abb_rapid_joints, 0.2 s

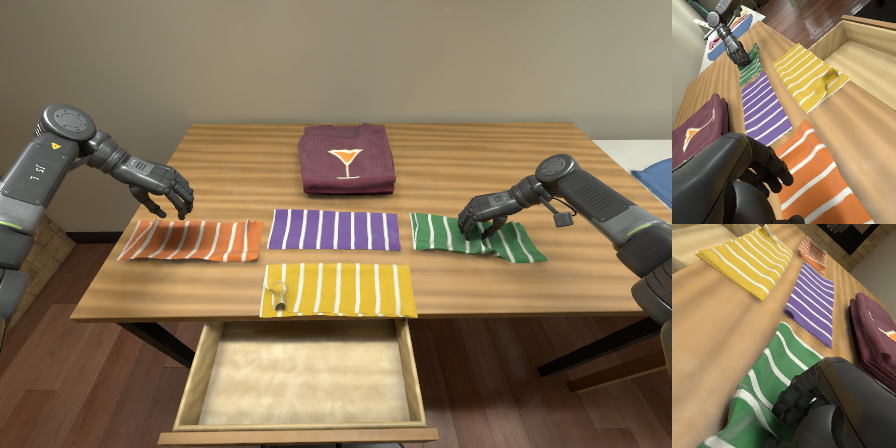R joints 69 46 -71 47 115 -78 -92, 555 -359 816, 0 0 -100, 12 99 0, 19, tips 15 26 124, 21 60 126, 4 60 125, -12 62 121, -27 60 109. L joints 65 46 -39 57 -85 100 96, 535 374 921, -1 0 -100, 0 100 0, 30, tips 15 -24 125, 21 -69 125, 4 -70 125, -12 -70 122, -28 -72 109. Torso joints 284. Base. Head 0 46. Camera 111 3 1375, 65 0 -76, 0 -100 0
T_ROB_R: MoveAbsJ [68.7,45.6,-70.7,46.8,114.6,-77.6,-91.6], vmax, fine, tool0;
T_ROB_R: g_MoveTo 18.8;
T_ROB_R: Set_thumb [14.7,26.4,124.4];
T_ROB_R: Set_index [20.9,60.5,125.6];
T_ROB_R: Set_middle [4.4,59.8,125.3];
T_ROB_R: Set_ring [-12.3,61.6,121.4];
T_ROB_R: Set_little [-27.4,60.2,109.3];
T_ROB_L: MoveAbsJ [64.8,46.1,-39.4,56.7,-85.2,100.4,95.9], vmax, fine, tool0;
T_ROB_L: g_MoveTo 30.0;
T_ROB_L: Set_thumb [14.8,-24.4,124.7];
T_ROB_L: Set_index [21.0,-69.1,125.4];
T_ROB_L: Set_middle [3.9,-69.8,125.0];
T_ROB_L: Set_ring [-12.4,-70.0,121.6];
T_ROB_L: Set_little [-27.5,-71.8,109.3];
Set_torso [284.5];
Set_base [0.0,0.0,0.0];
Set_head [0.0,45.8];

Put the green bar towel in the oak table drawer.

T_ROB_R: MoveAbsJ [69.3,45.8,-72.6,47.1,115.9,-76.7,-91.6], vmax, fine, tool0;
T_ROB_R: g_MoveTo 9.6;
T_ROB_R: Set_thumb [14.7,31.4,124.4];
T_ROB_R: Set_index [20.9,54.5,125.6];
T_ROB_R: Set_middle [4.4,54.8,125.3];
T_ROB_R: Set_ring [-12.3,57.6,121.4];
T_ROB_R: Set_little [-27.4,55.2,109.3];
T_ROB_L: MoveAbsJ [64.8,46.1,-39.4,56.7,-85.2,100.5,96.0], vmax, fine, tool0;
T_ROB_L: g_MoveTo 30.1;
T_ROB_L: Set_thumb [14.8,-24.2,124.2];
T_ROB_L: Set_middle [3.9,-70.1,125.3];
T_ROB_L: Set_ring [-12.4,-69.3,121.7];
T_ROB_L: Set_little [-27.4,-71.9,109.3];
Set_base [0.1,0.1,0.0];
